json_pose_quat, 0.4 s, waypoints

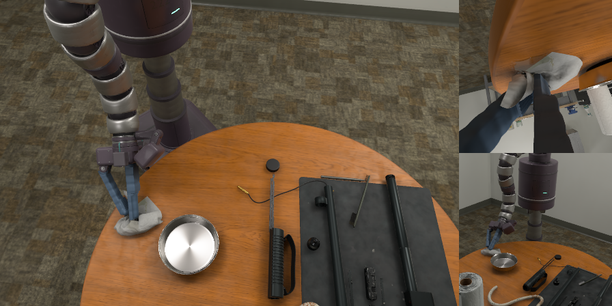R 500 -384 21, 68 -45 -58, 62 78 12, 2. Camera 908 -385 873, -40 33 -86, 62 79 1
{"arm": {"position": [0.500, -0.384, 0.021], "rotation": [0.447, 0.318, 0.831, -0.097], "gripper": 0.002}}

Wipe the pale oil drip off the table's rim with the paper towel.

{"arm": {"position": [0.483, -0.347, 0.020], "rotation": [0.444, 0.305, 0.838, -0.088], "gripper": 0.000}}
